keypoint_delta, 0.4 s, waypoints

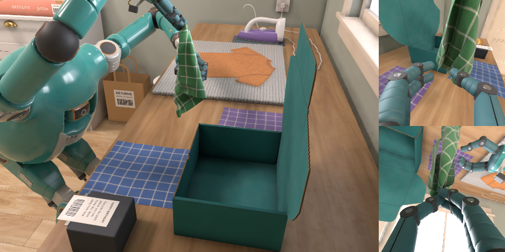R -28 249 965, 66 76 -2, -16 16 98, 0, tips 0 -4 145, 12 1 147, -12 3 146. L 14 441 1026, 20 21 -96, -98 1 -20, 27, tips 0 23 145, 12 -22 147, -12 -22 147. Base. Camera 1382, 0 53 85, 100 0 0

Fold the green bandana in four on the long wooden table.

R500500500500500500500500500t500529481i500475484m500478487 L506503472498500498507500501t500500500i500499500m500500500
